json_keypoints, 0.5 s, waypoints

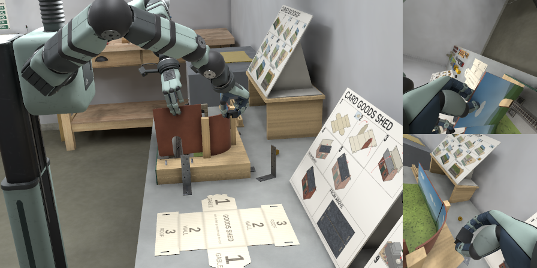R 546 -145 189, -13 29 -95, 91 42 0, 26, tips 13 17 104, 20 56 105, 5 56 105, -9 37 47. L 389 -113 195, 24 -5 -97, 5 100 -4, 0, tips 13 -33 104, 20 -45 105, 6 -44 105, -8 -32 49. Base. Camera 405 -1374 590, 4 94 -35, 100 -6 -5
{"right": {"points": [561.1, -179.7, 303.3, 525.0, -154.8, 189.3, 566.5, -135.7, 189.4], "thumb": [13.1, 17.3, 104.5], "index": [19.5, 55.6, 105.4], "middle": [5.3, 55.6, 105.2], "ring": [-8.6, 36.6, 46.8]}, "left": {"points": [359.9, -106.6, 311.2, 389.7, -103.0, 194.6, 388.8, -122.9, 195.5], "thumb": [12.9, -33.2, 104.3], "index": [20.3, -44.9, 105.1], "middle": [6.0, -44.5, 105.5], "ring": [-8.2, -31.5, 49.2]}, "base": [0.0, 0.0, 0.000]}

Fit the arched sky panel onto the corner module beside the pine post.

{"right": {"points": [561.1, -179.5, 303.3, 531.8, -151.5, 189.3, 559.6, -138.8, 189.4], "thumb": [14.2, 26.4, 102.4], "index": [18.7, 51.4, 104.5], "middle": [5.4, 51.6, 103.8], "ring": [-8.6, 36.7, 46.9]}, "left": {"points": [362.9, -106.0, 309.0, 392.7, -103.1, 192.3, 391.5, -123.0, 193.2], "thumb": [13.6, -43.3, 100.9], "index": [19.2, -40.6, 103.5], "middle": [5.1, -38.6, 102.6], "ring": [-8.2, -31.6, 49.5]}}
